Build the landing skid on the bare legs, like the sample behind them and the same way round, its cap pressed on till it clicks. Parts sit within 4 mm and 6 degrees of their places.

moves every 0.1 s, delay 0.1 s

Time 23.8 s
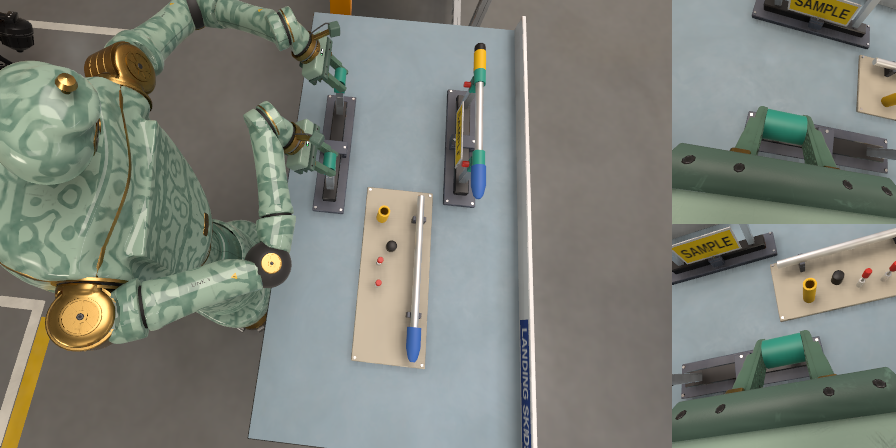C573 R496723359565576493489501401040e464691290 L503722417564577493489500401040e407699454

R500505499 L500506498
R500505499 L499505498
R500505499 L499505498
R500505499 L499505498
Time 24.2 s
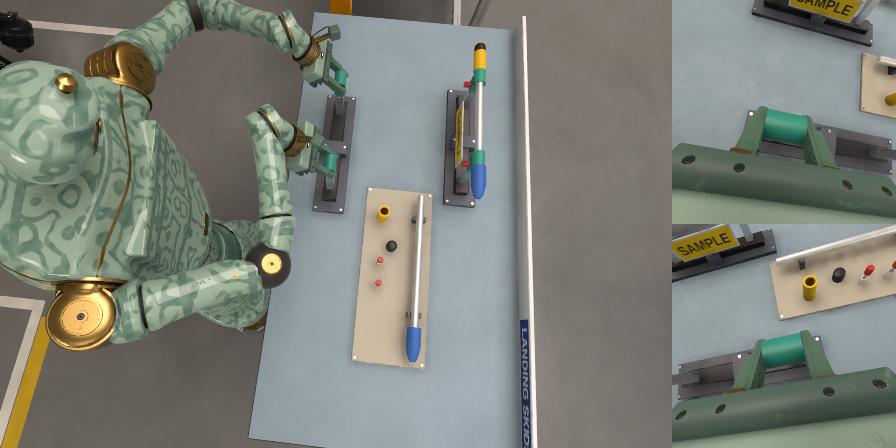C573 R496725359565576493489501401040e463692290 L504724417564577493489500401040e407700454

R500505499 L499505498
R500505499 L499505498
R500505499 L499505498
R500504499 L499505498
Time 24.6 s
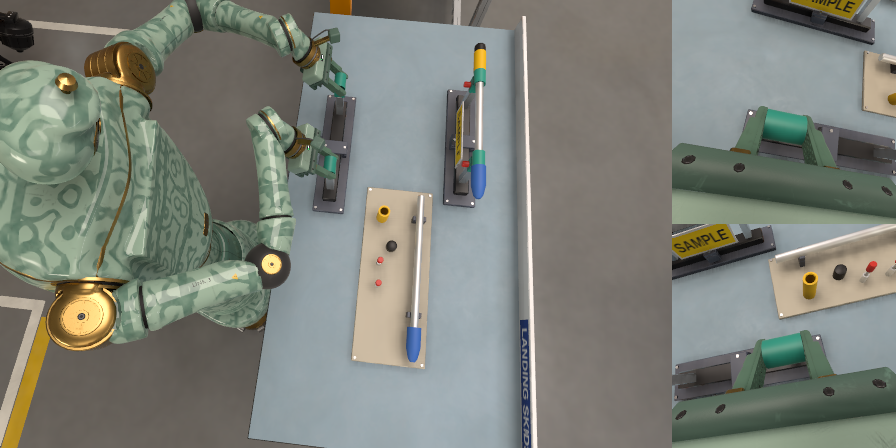C573 R496728359565576493489501401040e463693290 L504727417564577493489500401040e406701454

R500504499 L499505498
R500503499
L499502498
hold
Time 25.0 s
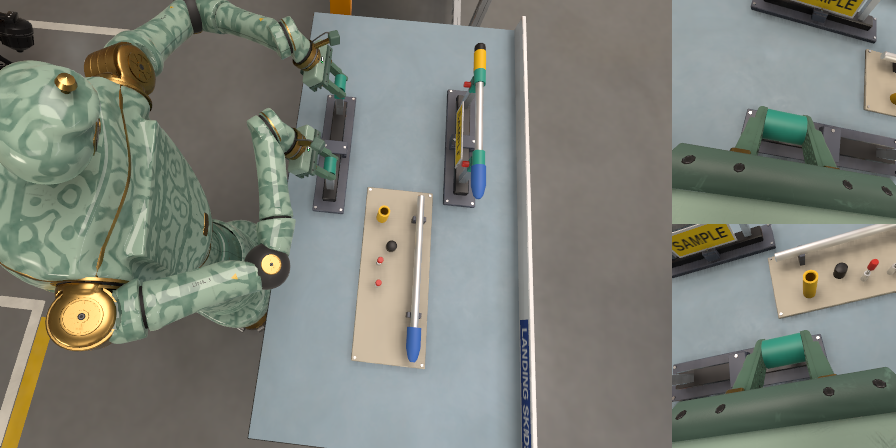C573 R496729359565576493489501401040e463693290 L504728417564577493489500401040e406701454

hold
R500500499 L500500499500500500500
hold
hold
hold
L500499499
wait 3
R500500499500500500517 L500499499500500500517
hold
hold
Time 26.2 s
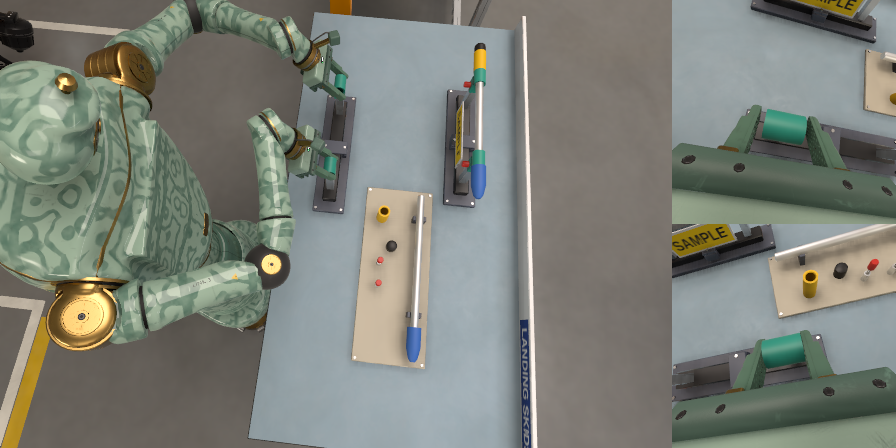C573 R496729359565576493489501401040e463693290 L504728417564577492489500401057e406701454

hold
hold
L499500500
R499499500
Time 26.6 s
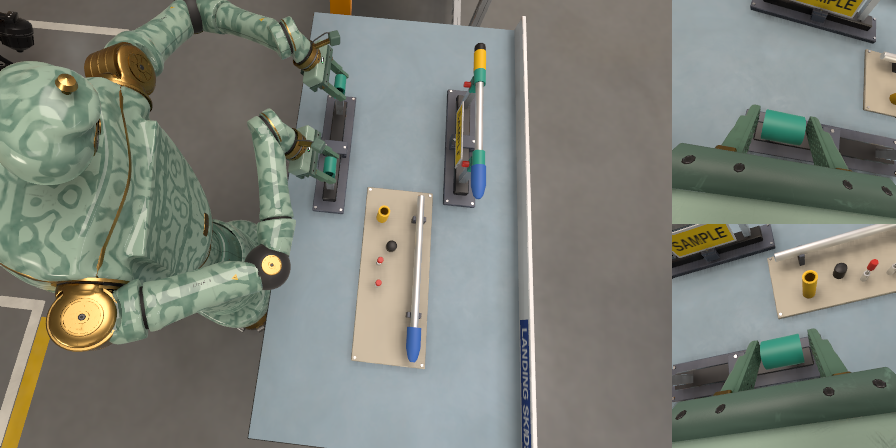C573 R496729358565576493489501401057e463693290 L504728417564577492489500401057e406701454

R496497501 L497497500
R492494501 L493494500499500500500
R487487501 L488487501
R482479502e503484504 L484480501
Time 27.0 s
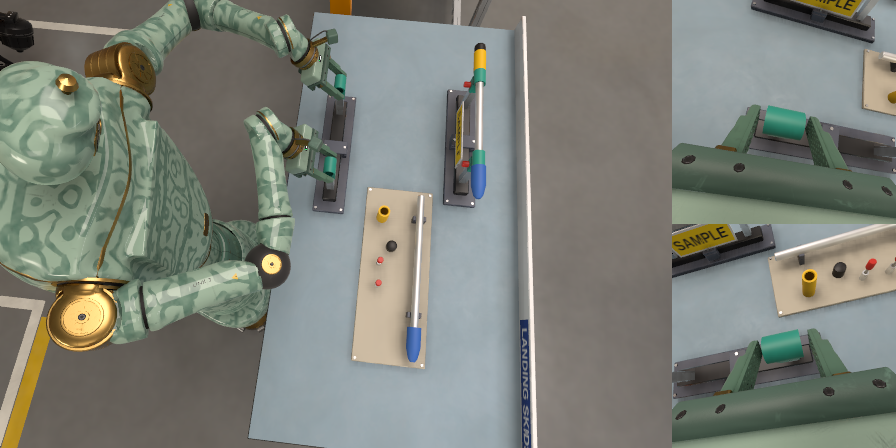C573 R493726359565576493489501401057e463692290 L501725417564576492489499401057e403698456

R481475498500499499500e508472499 L483476498496497502500
R484475489501498498500e512465490 L484476492490493505500
R497481469501496495500e516472467 L491480483482487509500
R510489450502493493500 L499485475476481513500
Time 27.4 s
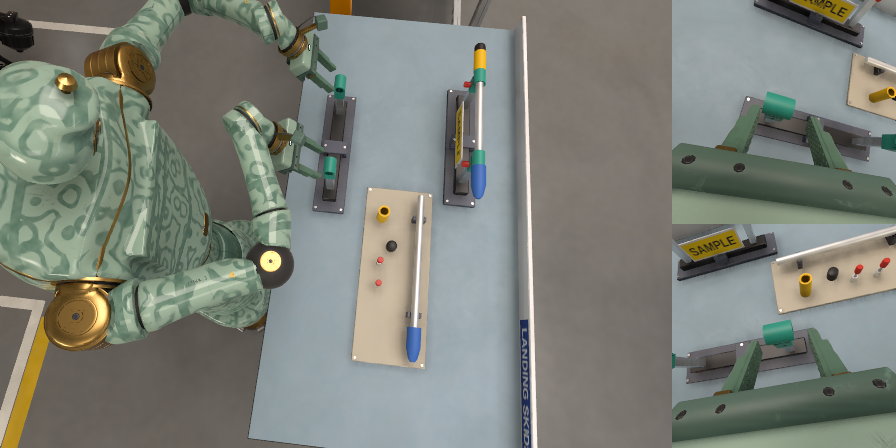C573 R487717353568573497493502400057e468680284 L495716414560579487499485401057e403691458

R520498439502491492500 L506490470473478516500
R525506437501491492500 L508493470474477517500
R525514439500492493500e491526421 L508494471475477519500
R524520441499492495500e482523424 L508495471477476520500
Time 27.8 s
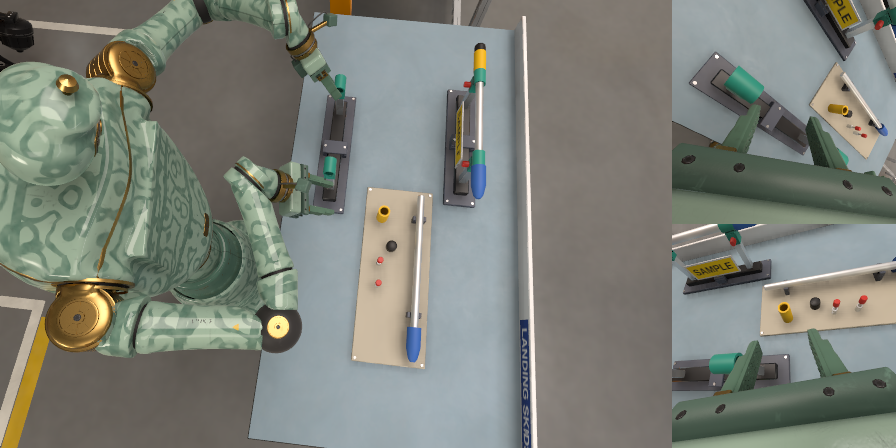C573 R496719328575565508507505400057e468688252 L497713402545585473538454420057e417694453

R523525443498493498500 L509495470478475522500
R522530446498493499500 L509496470480474523500
R522533449498494500500 L509497471481474524500
R521535451498494501500 L509497471483473524500
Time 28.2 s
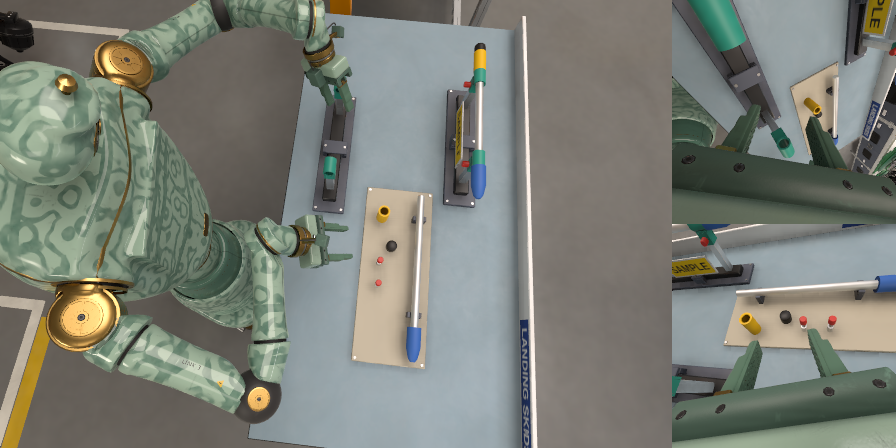C573 R506731305575564514517502401057e458692225 L501711389527588461578456456057e430693446

R521533455498494501500 L510498470485472525500
R520531460499494501500 L510499470486471525500
R516522473499496501500 L510500469488470525500
R511512486499498500500 L510501469490470525500
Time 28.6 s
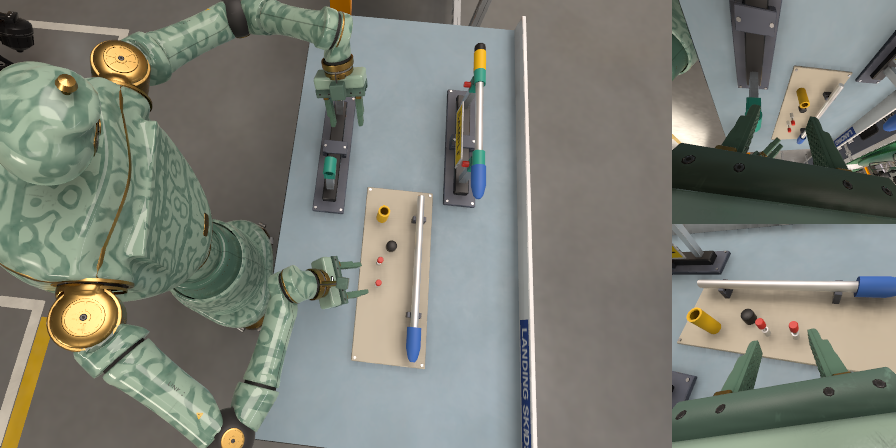C573 R514744289573566519525500403057e448691212 L506711376513586451599486502057e441690439

R506505495500499500500 L510502469491470526500
L510502468491469526500
L510503467493468525500
R499499500 L510504468494468525500
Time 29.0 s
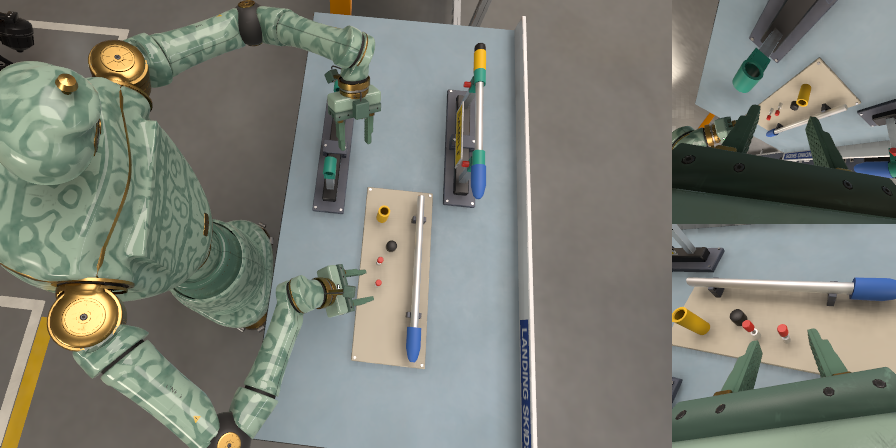C573 R516745287573566519526500403057e448691212 L510712363504583445586526544057e449687430

L510506468495467525500
L510507467496467524500
L510508466496467524500
L511508466496466523500
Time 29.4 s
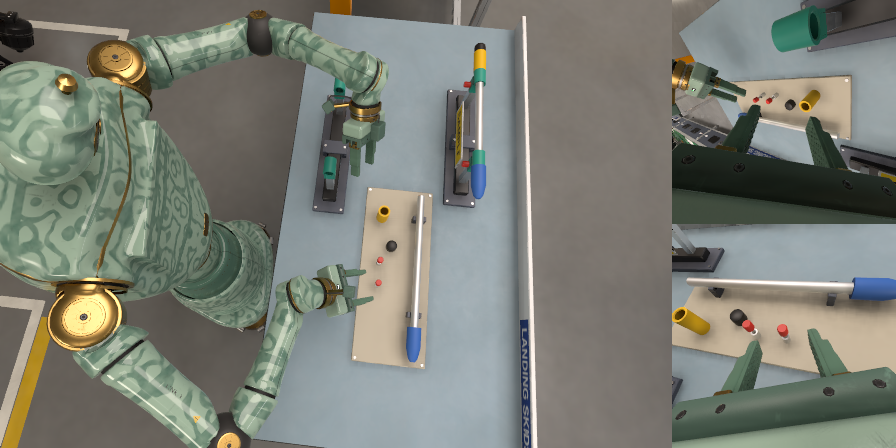C573 R516745287573566519525500403057e448691212 L515716347501580440534556575057e456686421

L511510466497466523500
L510511466497466522500
L510511466497466522500
L510512467496466522500
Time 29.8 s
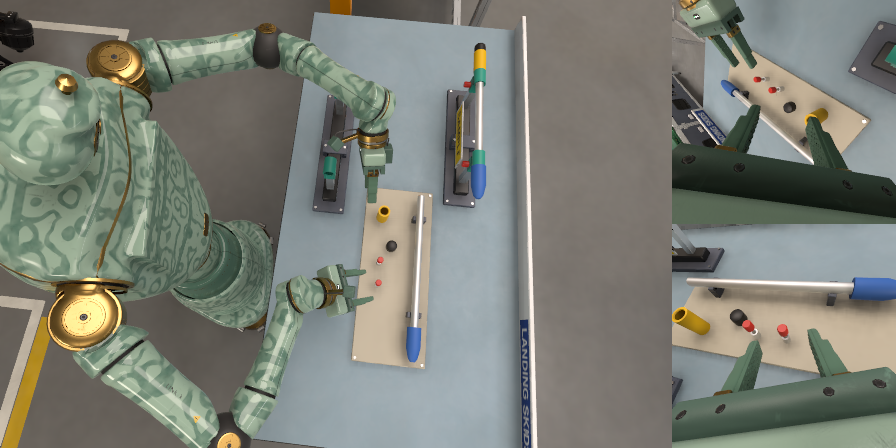C573 R516745287573566519525500403057e448691212 L520720332504578438474561575057e460685412

L510513468496466522500
L509514468495466522500
L508515469495466523500
L508516471495466524500
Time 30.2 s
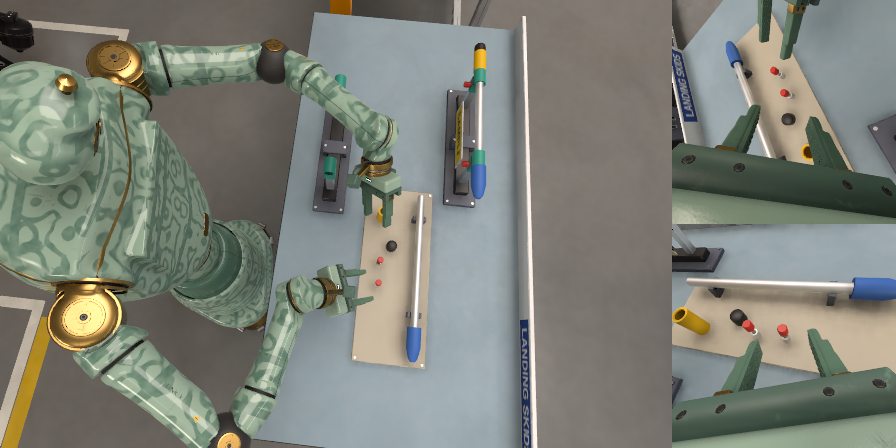C573 R516745287573566519525500403057e448691212 L524727319508577436424546546057e463686401

L507518474494466524500
L505519476494466524500
L503521481495468523500
L501521485495472521500
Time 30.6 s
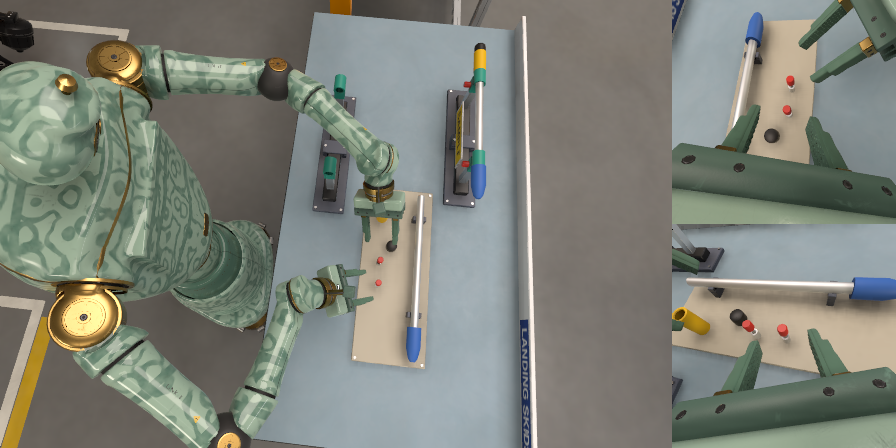C573 R516745287573566519525500403057e448691212 L526735309512575435401516500057e464688392

L500519491496478517500
L499514497497485512500
L499507500498492506500
hold
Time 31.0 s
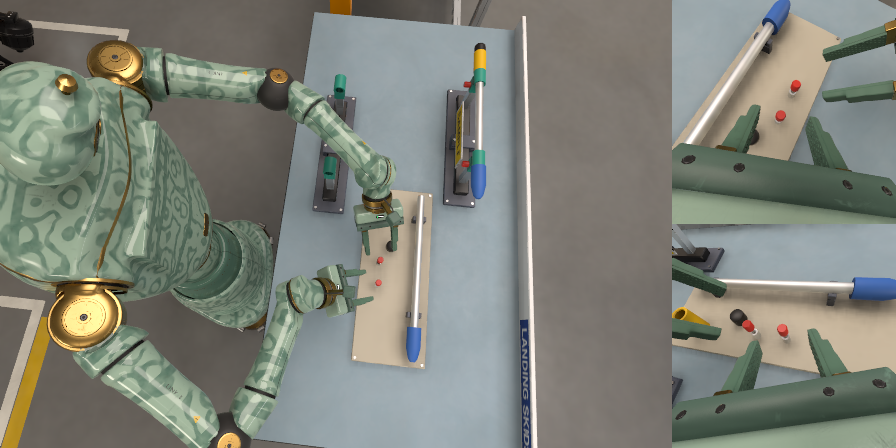C573 R516745288573566519526500403057e448691212 L526740308513575435402500481057e464690390

L499500500
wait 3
L499499500
hold
hold
R503504502500500500476 L500505498500500500476
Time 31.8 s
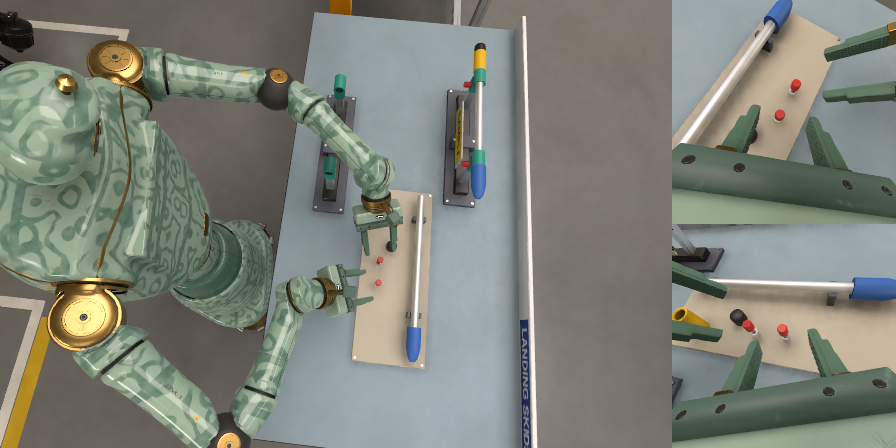C573 R516745287573566519526500403057e448691212 L526740308513575435402500481057e464690390

R509509504 L501511495
R515515505500499501500 L501519491
R519518506 L502524489500499500500
R517516506 L502522489
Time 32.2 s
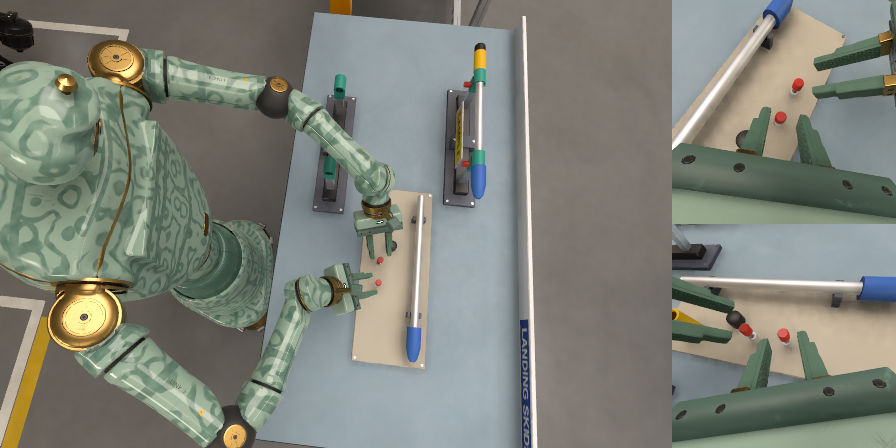C573 R522751289572566520526500404033e451693216 L527748304513575435402500481033e463694384

R512510505 L502515493
R506504502 L500507497
R502501500 L499502499
L500500500500500500500
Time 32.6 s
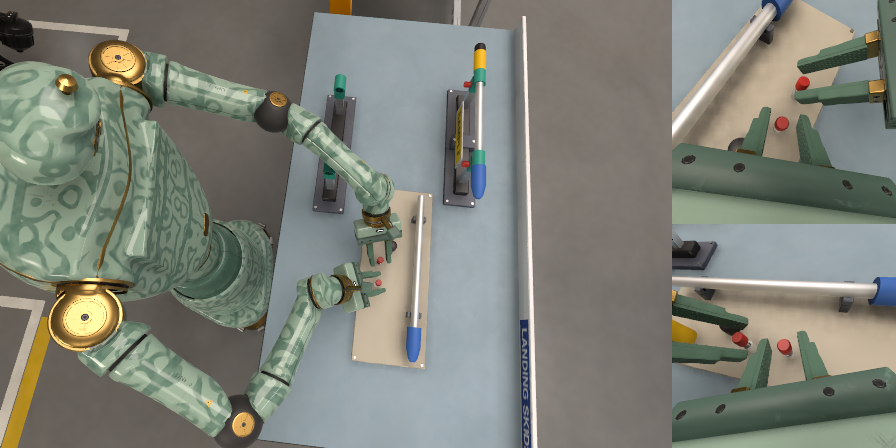C573 R525754291572566520526501404033e452695219 L527752302513575435402500480033e462696379

L500500500
hold
R499499500500500500467 L499499500500500500467
hold
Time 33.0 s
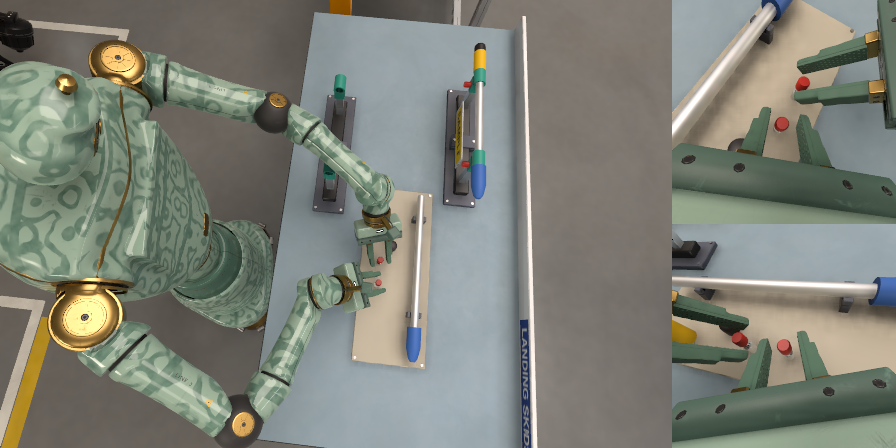C573 R525754291572566520526501404014e452695219 L527752302513574435402500480015e462696379

hold
hold
hold
L499495500
L500490500
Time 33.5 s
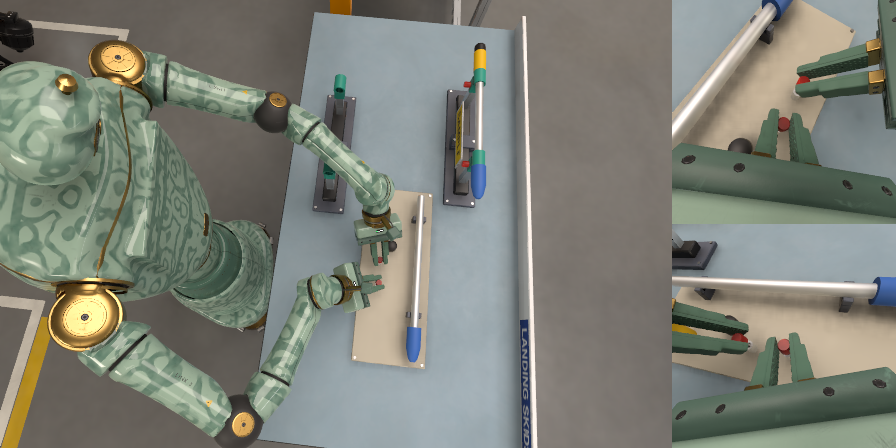C573 R525754291572566520526501404014e452695219 L527752302513575435402500480014e462696379

R499496500 L500483500
R499491500 L499477501
R500484500 L498471504500501498500
R498479502501501501500 L497467509501502495500e506480525
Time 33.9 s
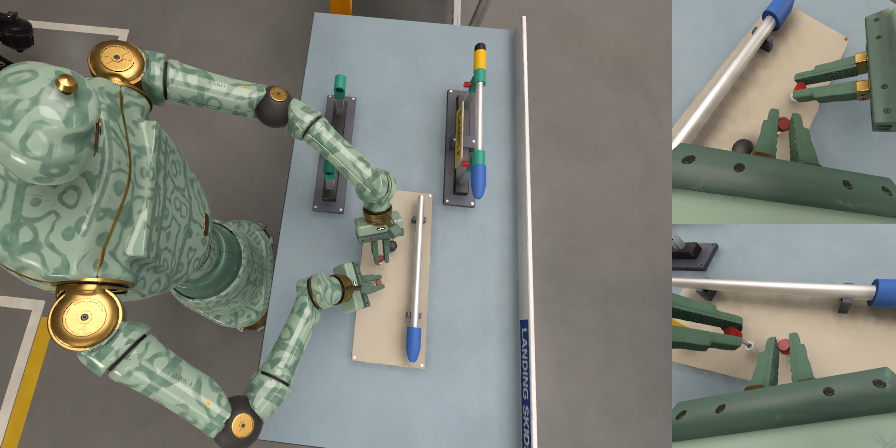C573 R525752291572566520526501404014e452693218 L527744303513575435402500480014e464692384

R491474510508507503500 L492466522505505489500
R483472519515513505500 L487467536508509483500
R477472527520517507500 L482470547511512480500
R474474530523520509500 L480472551513513478500
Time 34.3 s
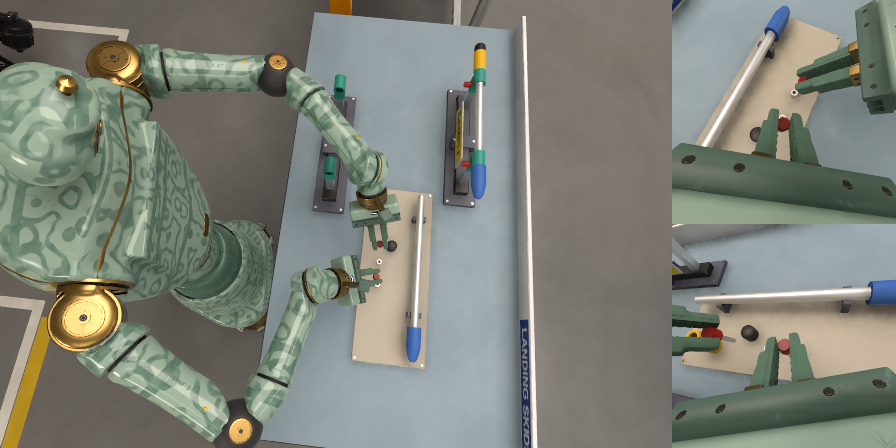C573 R521741296571567521513516402014e453692219 L523730314522576439403521490014e463681405

R474476530524521509500e508504514 L480474554515514476500
R474478530524521509500 L479475555517514476500
R474478530524521509500 L478478557518515477500
R475479529523521509500 L477481559519515477500
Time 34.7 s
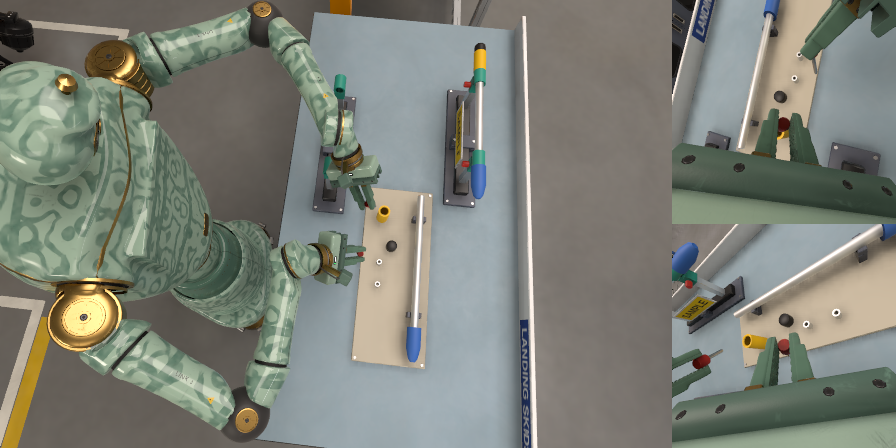C573 R508729310569569524476552418014e457695226 L513719340541578452419555520014e454672428

R476480528522520509500 L476484561520515478500
R476482528522520510500 L475489562521515479500
R477483527521521510500 L474496562521516481500
R478485527521521509500 L473502562521516483500
